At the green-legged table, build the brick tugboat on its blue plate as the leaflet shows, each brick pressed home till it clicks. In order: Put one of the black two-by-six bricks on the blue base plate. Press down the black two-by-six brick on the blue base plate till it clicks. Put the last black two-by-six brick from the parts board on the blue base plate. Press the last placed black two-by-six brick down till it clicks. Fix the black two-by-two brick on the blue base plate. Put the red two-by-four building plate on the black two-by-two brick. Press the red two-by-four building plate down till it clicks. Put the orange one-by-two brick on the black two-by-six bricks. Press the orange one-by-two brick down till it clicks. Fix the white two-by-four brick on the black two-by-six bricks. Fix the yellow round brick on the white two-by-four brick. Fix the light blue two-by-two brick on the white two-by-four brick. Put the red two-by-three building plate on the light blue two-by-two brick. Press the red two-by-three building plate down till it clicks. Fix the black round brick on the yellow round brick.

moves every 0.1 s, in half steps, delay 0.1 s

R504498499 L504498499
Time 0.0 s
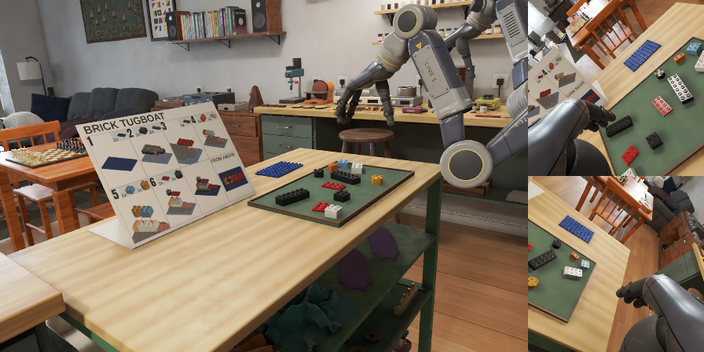C517 R627524546500600500429500571096t515488623i521606624m504606625r487607622l472604602e655537492 L557543492500600500571500429096t515512623i521394624m504394625r487393622l472396602e595559445

R504494499 L504492499
R502480500e500482502 L502480500e500482500
R502464502e500464502 L502464500e500464500
R504452501e498454502 L504452499e498454502
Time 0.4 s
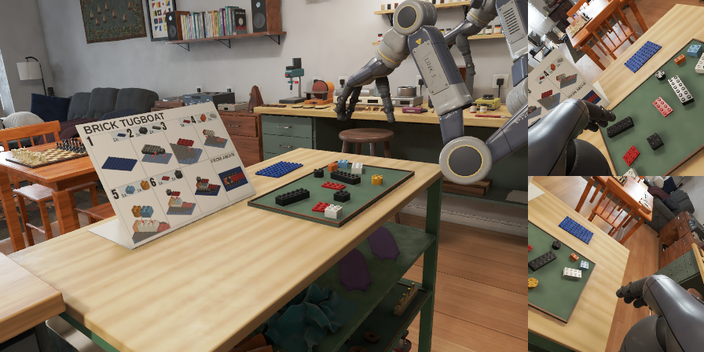C517 R627519546500600500429500571096t515488623i521606624m504606625r487607622l472604602e654533492 L557539492500600500571500429096t515512623i521394624m504394625r487393622l472396602e595555445

R506450499e498454502 L504450499e496454503
R504454499e498456502 L504452501e498456502
R502460500e500462500 L502458500e500460500
R502472500e504470497 L502470500e506468497
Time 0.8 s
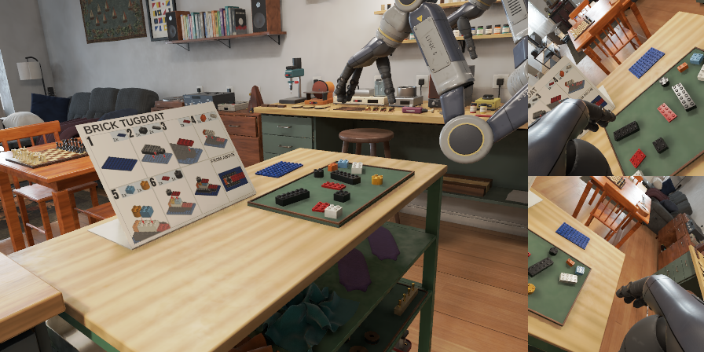C517 R627510546500600500429500571096t515488623i521606624m504606625r487607622l472604602e654525492 L557529492500600500571500429096t515512623i521394624m504394625r487393622l472396602e594547445

R504488499 L504486499e505484495
hold
hold
hold
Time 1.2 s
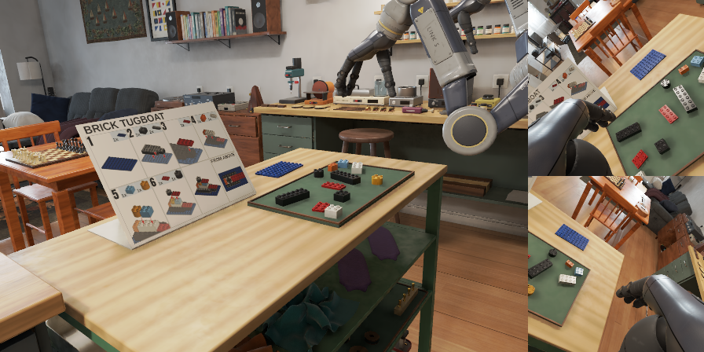C517 R627508546500600500429500571096t515488623i521606624m504606625r487607622l472604602e655521491 L557527492500600500571500429096t515512623i521394624m504394625r487393622l472396602e595543444

hold
hold
B502501505
B506502513
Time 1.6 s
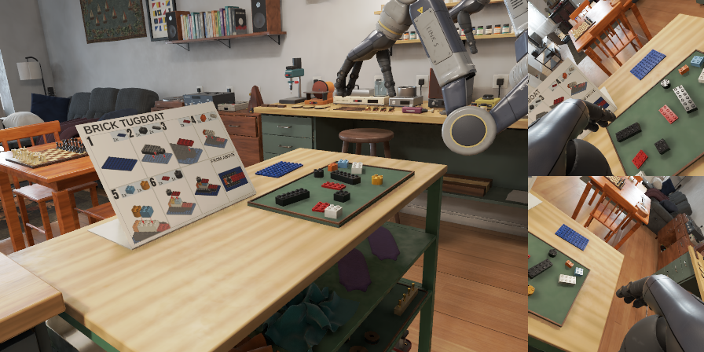C517 R627508546500600500429500571096t515488623i521606624m504606625r487607622l472604602e655521492 L557527492500600500571500429096t515512623i521394624m504394625r487393622l472396602e595543445

L500500500 B510504522
B514505531
B518507540
B521508548
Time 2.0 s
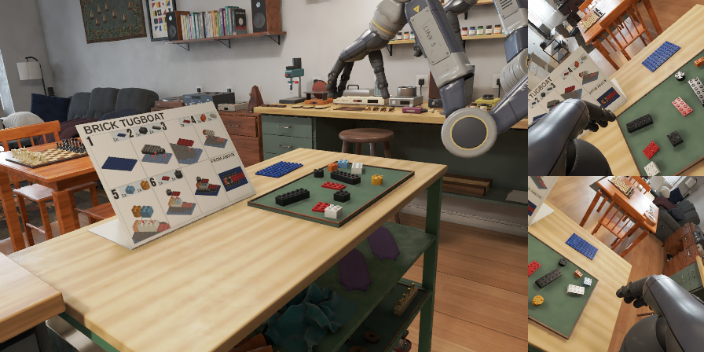C517 R615508542500600500424500565096t515488623i521606624m504606625r487607622l472604602e648521490 L549527483500600500576500435096t515512623i521394624m504394625r487393622l472396602e591543439

B524510554
B526511561
B529512566
B531513571
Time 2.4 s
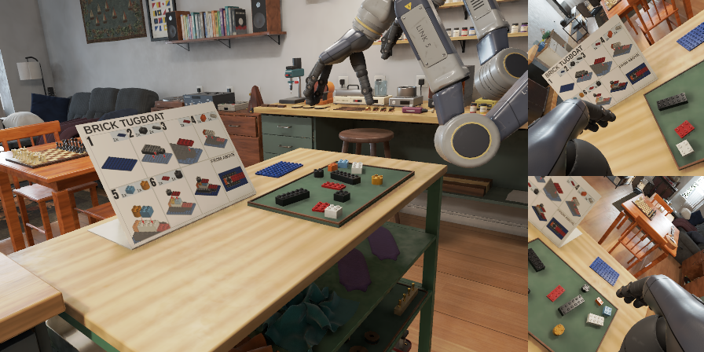C517 R588508529500600500414500550096t515488623i521606624m504606625r487607622l472604602e631521485 L534527460500600500586500450096t515512623i521394624m504394625r487393622l472396602e584543425

B532515575
B533515577
B534515578
B534515579
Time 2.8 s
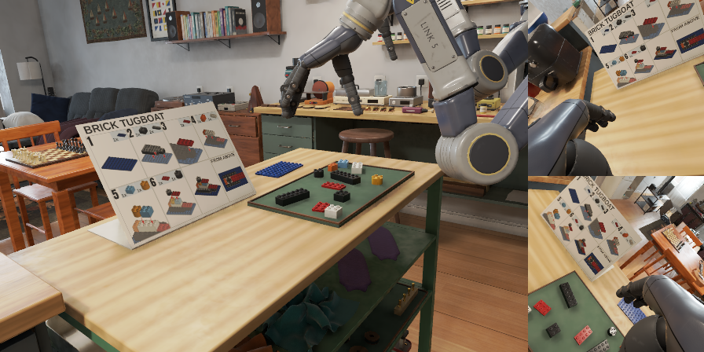C517 R557508506500600500404500529096t515488623i521606624m504606625r487607622l472604602e610521472 L521527425500600500596500471096t515512623i521394624m504394625r487393622l472396602e578543403

B534515578
B533514576
B532514573
B530513569
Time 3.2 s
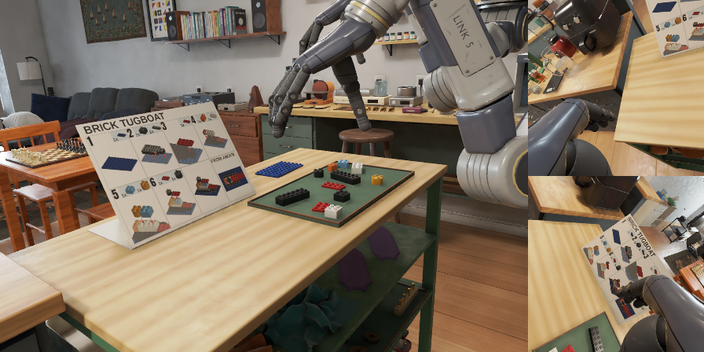C517 R532508474500600500400500505096t515488623i521606624m504606625r487607622l472604602e591521454 L516527387500600500600500495096t515512623i521394624m504394625r487393622l472396602e576543380

B528512565
B525511559
B522509552
B519507544
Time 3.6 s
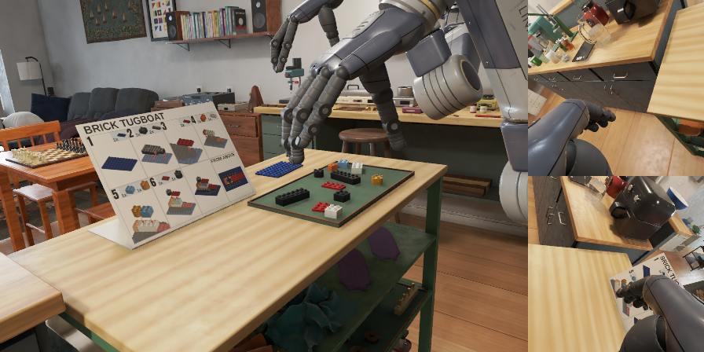C517 R518508445500600500401500485096t515488623i521606624m504606625r487607622l472604602e579521436 L519527356500600500599500515096t515512623i521394624m504394625r487393622l472396602e580543360

B516506536
B513505528
B509503520
B504502510
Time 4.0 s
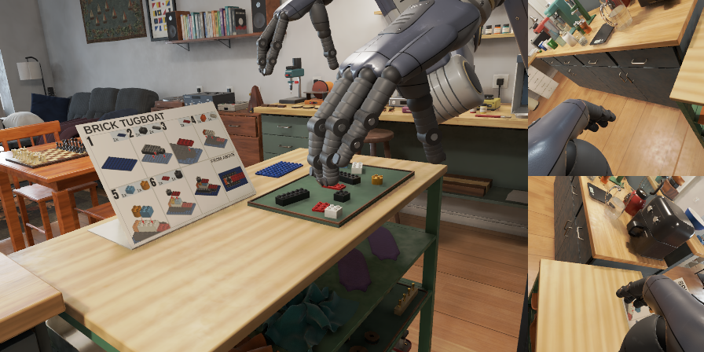C517 R513508428500600500403500475096t515488623i521606624m504606625r487607622l472604602e574521425 L523527341500600500597500525096t515512623i521394624m504394625r487393622l472396602e584543350

hold
hold
hold
hold
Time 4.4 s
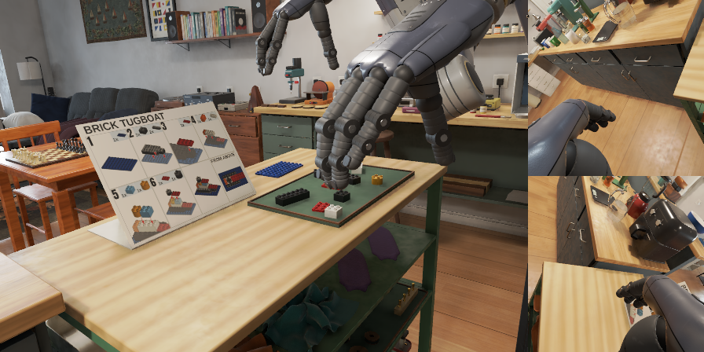C517 R513508427500600500403500474096t515488623i521606624m504606625r487607622l472604602e574521423 L525527339500600500597500526096t515512623i521394624m504394625r487393622l472396602e584543348

hold
hold
hold
hold
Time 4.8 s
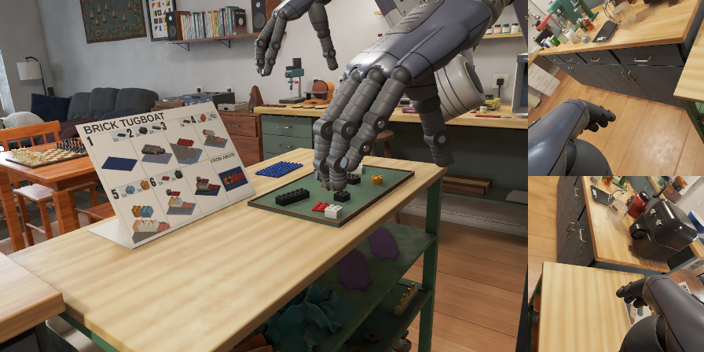C517 R512508427500600500403500474096t515488623i521606624m504606625r487607622l472604602e574521423 L524527339500600500597500526096t515512623i521394624m504394625r487393622l472396602e584543348

R503498520500502500500e503494495
R501498538500506500500e509484491
R501498563500512500500e512474486
R502500583500516500500e514462484
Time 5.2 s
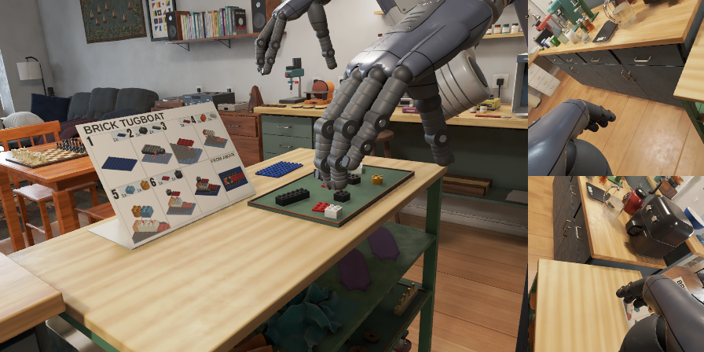C517 R512508432500600500403500477096t515488623i521606624m504606625r487607622l472604602e575519422 L524527339500600500597500526096t515512623i521394624m504394625r487393622l472396602e584543348

R502500595500520500500e510454484
R501498603500524500500e506444485
R499498607500528500500e499436490
R501500607502528500500e493440495
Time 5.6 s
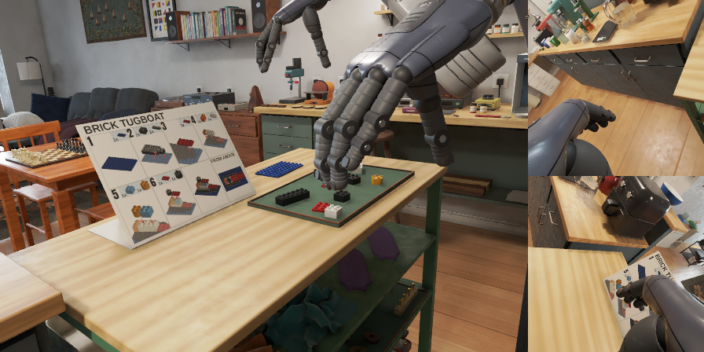C517 R512508453500600499400500494096t515488623i521606624m504606625r487607622l472604602e577509419 L524527339500600500597500526096t515512623i521394624m504394625r487393622l472396602e584543348

R501504607502530502500e477462505
R501508605502532502500e456486518
R499518605502532500500e447500524
R500530601502532500500
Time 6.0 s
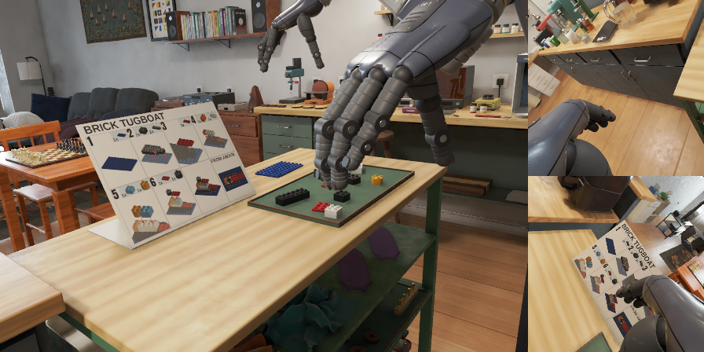C517 R512509476500600500402500517096t515488623i521606624m504606625r487607622l472604602e571500420 L524527339500600500597500526096t515512623i521394624m504394625r487393622l472396602e585543348

R501546591500534500500
R501560581500534500500
R501576566502532500500
R502586554502532502500
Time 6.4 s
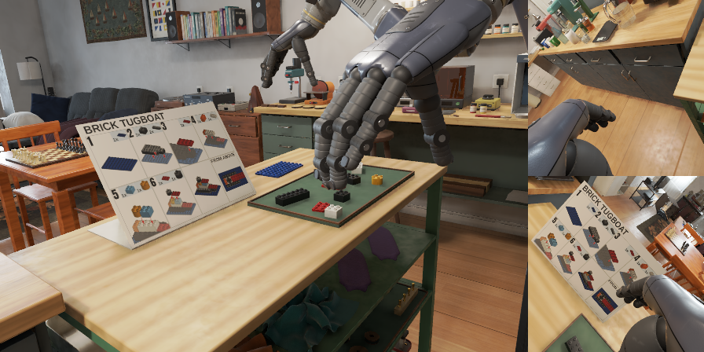C517 R512521495501600499409501542096t515488623i521606624m504606625r487607622l472604602e562505425 L524527339500600500597500526096t515512623i521394624m504394625r487393622l472396602e584543348

R502592540500532502500
R502594530500530500500
R502598526500528500500
R501600524500528502500
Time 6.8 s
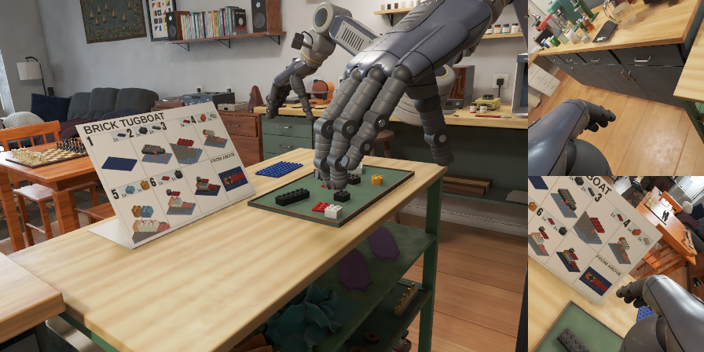C517 R511542504501600500422501562096t515488623i521606624m504606625r487607622l472604602e564521428 L524527339500600500597500526096t515512623i521394624m504394625r487393622l472396602e584543348

R501598522500526502500
R501596522502522500500e538550511
R503592522502518500500e532540512
R503582518500514500500
